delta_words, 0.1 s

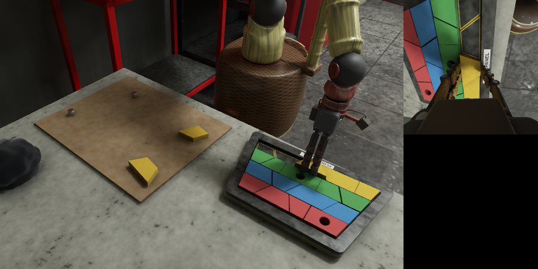R 329 654 674, -8 99 -11, 57 13 81, 50. Base. Camera 709, 1 64 77, 100 -2 0

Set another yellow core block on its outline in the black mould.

R right 1 up 1 tipnear 1 open 15 B500500500
